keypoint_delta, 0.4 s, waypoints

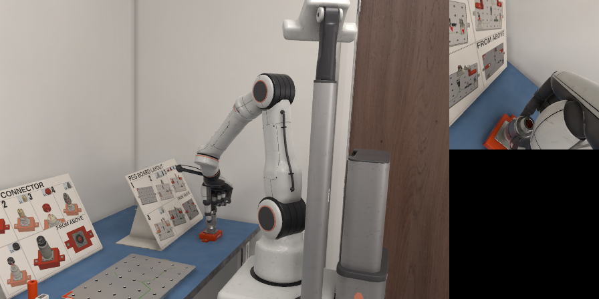R -37 523 1674, 0 100 0, 26 0 96, 19, tips 21 39 176, 21 94 178, 9 64 89, -14 61 79, -31 59 72. Base. Camera 614, 0 15 99, 100 -3 0

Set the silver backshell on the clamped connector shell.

R500510500503499514495500485t502524494i504476493m500500500r499500500l501500500 B500500500
